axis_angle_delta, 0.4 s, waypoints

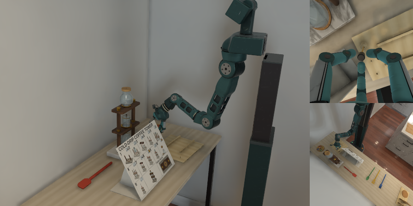R 513 -126 159, 18 -6 -98, -90 -40 -14, 27, tips 0 -22 152, 18 11 151, -19 11 151. Base. Camera -160 1765 1094, 33 -88 -35, -93 -36 3

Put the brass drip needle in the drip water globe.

position: 0.0 0.0 -0.6; rotation: 0.28 -0.70 0.66 0.9; gripper: 1.5; thumb: 0.0 0.4 -0.1; index: -0.5 -0.3 -0.1; middle: 0.5 -0.3 -0.1
base: 0.0 0.0 0.0
